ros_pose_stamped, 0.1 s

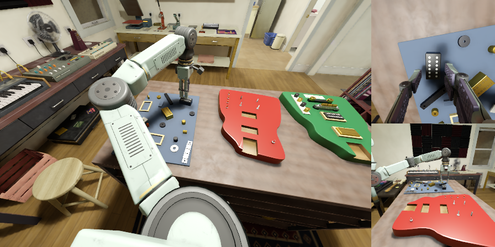R 800 89 87, 0 0 -100, -98 20 0, 46. Base. Head 8 48. Camera 234 11 466, 66 9 -74, 14 -99 0
pose: {position: {x: 0.8001, y: 0.0892, z: 0.0866}, orientation: {x: 0.634, y: -0.774, z: 0.001, w: 0.000}}
gripper: {position: 0.0460}
base: {forward: 0.0000, left: 0.0000, turn_left: 0.000}
head: {pan: 0.138, tilt: 0.838}

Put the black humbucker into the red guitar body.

pose: {position: {x: 0.8004, y: 0.0870, z: 0.0707}, orientation: {x: 0.630, y: -0.776, z: 0.001, w: 0.000}}
